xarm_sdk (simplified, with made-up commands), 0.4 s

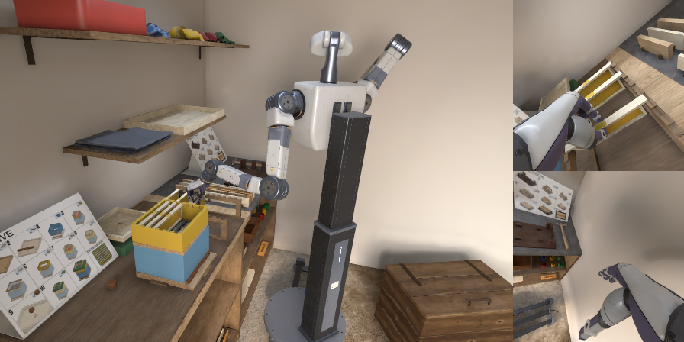R 412 -470 462, 0 0 -100, 100 0 0, 96, tips 15 -12 123, 21 106 124, 4 106 125, -13 107 122, -28 104 102. L 331 499 128, -1 -1 -100, -71 -70 1, 2, tips 15 -34 124, 16 -58 126, 6 -44 69, -9 -40 62, -21 -40 56. Base. Camera -990 971 835, 80 -49 -36, -50 -86 5
right.set_servo_cartesian([412.2, -469.6, 462.3, 180.0, 0.0, 90.0])
right.set_gripper_position(850)
right.move_thumb(15.0, -12.0, 123.1)
right.move_index(21.1, 105.7, 124.2)
right.move_middle(4.0, 106.3, 125.3)
right.move_ring(-12.5, 106.7, 121.6)
right.move_little(-28.1, 104.4, 102.2)
left.set_servo_cartesian([330.8, 498.6, 128.0, 179.5, 0.1, -45.6])
left.set_gripper_position(20)
left.move_thumb(15.3, -33.9, 124.4)
left.move_index(16.0, -58.3, 126.3)
left.move_middle(6.3, -43.9, 69.2)
left.move_ring(-9.4, -40.1, 61.7)
left.move_little(-20.9, -39.5, 55.7)
base.move(0.0, 0.0, 0.0)

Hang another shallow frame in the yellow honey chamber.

right.set_servo_cartesian([412.2, -469.5, 462.3, 180.0, 0.0, 90.0])
left.set_servo_cartesian([330.8, 498.5, 137.3, 179.5, 0.0, -45.6])
left.set_gripper_position(0)
left.move_thumb(16.0, -42.2, 122.0)
left.move_index(17.3, -49.1, 122.9)
left.move_middle(6.3, -43.9, 66.1)
left.move_ring(-10.0, -40.6, 58.5)
left.move_little(-20.9, -40.0, 53.6)
base.move(-0.1, 0.0, 0.0)
